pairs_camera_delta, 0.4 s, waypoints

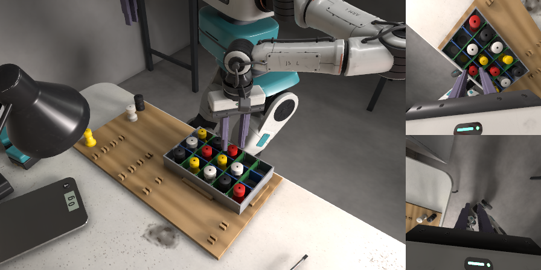R -261 -423 1126, 1 73 68, 46 -61 64, 24. L 81 23 828, 1 73 68, -97 16 -16, 36. Base. Camera 669, -1 -73 -68

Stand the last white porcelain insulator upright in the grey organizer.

R: position x=+0 y=+0 z=+0 | L: position x=-118 y=-62 z=+41 rotation rx=-0.1 ry=-3.8 rz=-3.8 grip=+6 | base forward=+0 left=+0 turn_left=+0.0
